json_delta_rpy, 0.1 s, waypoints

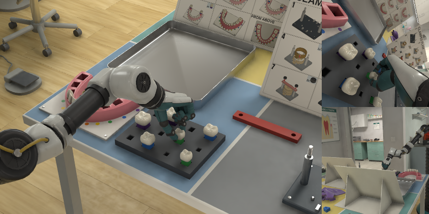R 490 -598 48, -7 -33 -94, 98 -21 0, 10, tips 15 29 124, 16 63 126, 6 44 72, -10 40 64, -21 39 57. Base. Camera -440 -964 884, 73 32 -60, 39 -92 -2

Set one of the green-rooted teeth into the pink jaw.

{"arm": {"position": {"x": 0.5, "y": 1.4, "z": 42.3}, "rotation": {"roll": 0.0, "pitch": 0.0, "yaw": 5.0}, "grip": 0.00, "thumb": {"thumb_x": 1.0, "thumb_y": 11.8, "thumb_z": -3.0}, "index": {"index_x": 1.7, "index_y": -11.9, "index_z": -3.1}, "middle": {"middle_x": 0.0, "middle_y": 0.0, "middle_z": -3.7}, "ring": {"ring_x": 0.0, "ring_y": 0.0, "ring_z": -3.0}, "little": {"little_x": 0.8, "little_y": 0.3, "little_z": -2.1}}, "base": {"forward": 0.2, "left": 0.6, "turn_left": 0.0}}
